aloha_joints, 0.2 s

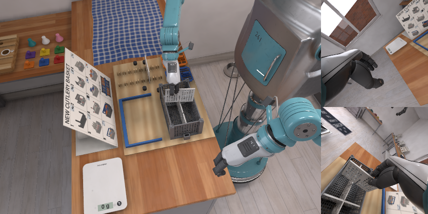R joints 86 31 -98 93 91 -41 -12, 476 -30 209, 3 3 -100, 32 95 3, 0, tips 16 39 125, 22 52 126, 4 54 124. L joints 87 73 -64 105 76 -80 30, 480 390 393, 0 0 -100, -100 1 0, 40, tips 15 -19 124, 21 -74 125, 4 -74 125. Torso joints 498. Base. Camera 706 564 1027, -15 -54 -83, -94 34 -5
[1.519, 1.274, -1.110, 1.831, 1.324, -1.390, 0.525, 0.42, 0.015, -0.019, 0.124, 0.021, -0.074, 0.125, 0.004, -0.074, 0.125, 1.509, 0.535, -1.705, 1.625, 1.592, -0.722, -0.202, 0.00, 0.016, 0.039, 0.125, 0.022, 0.052, 0.126, 0.004, 0.054, 0.124, 0.498, 0.000, 0.000, 0.000]

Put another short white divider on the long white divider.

[1.519, 1.273, -1.110, 1.830, 1.324, -1.389, 0.524, 0.42, 0.015, -0.019, 0.124, 0.021, -0.074, 0.125, 0.004, -0.074, 0.125, 1.473, 0.511, -1.658, 1.542, 1.735, -0.789, -0.418, 0.00, 0.020, 0.063, 0.115, 0.020, 0.037, 0.119, 0.005, 0.047, 0.122, 0.498, 0.000, 0.000, 0.000]
